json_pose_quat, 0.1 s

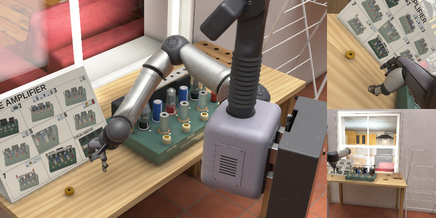R 492 -63 84, 0 -1 -100, 91 -40 0, 35, tips 12 7 104, 13 73 106, 6 37 62, -8 34 55. Base. Camera -170 990 1080, 33 -78 -54, -92 -40 2
{"arm": {"position": [0.492, -0.063, 0.084], "rotation": [0.003, 0.838, 0.546, -0.004], "gripper": 0.035, "thumb": [0.012, 0.007, 0.104], "index": [0.013, 0.073, 0.106], "middle": [0.006, 0.037, 0.062], "ring": [-0.008, 0.034, 0.055]}, "base": [0.000, 0.000, 0.000]}

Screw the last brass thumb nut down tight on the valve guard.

{"arm": {"position": [0.541, -0.004, 0.054], "rotation": [-0.001, 0.787, 0.617, 0.001], "thumb": [0.011, 0.007, 0.105], "index": [0.013, 0.072, 0.106], "middle": [0.006, 0.037, 0.061]}}
